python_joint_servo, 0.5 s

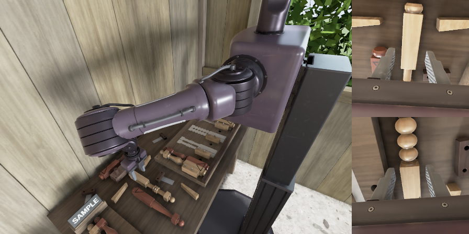R joints 72 88 -124 113 -40 -19 -73, 253 -398 836, 1 0 -100, 0 -100 0, 47. L joints 84 55 -122 97 -54 -7 -50, 427 303 865, 0 0 -100, 0 -100 0, 47. Torso joints 847. Base. Camera -32 596 1546, 48 -65 -59, -83 -56 -6
right.servo_j([1.259, 1.530, -2.170, 1.980, -0.698, -0.340, -1.273])
right.gripper.move(0.047)
left.servo_j([1.474, 0.957, -2.132, 1.686, -0.936, -0.127, -0.868])
left.gripper.move(0.047)
torso.move(0.847)
base.move(0.000, 0.000, 0.000)

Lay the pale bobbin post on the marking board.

right.servo_j([1.224, 1.480, -2.185, 1.935, -0.646, -0.331, -1.269])
right.gripper.move(0.007)
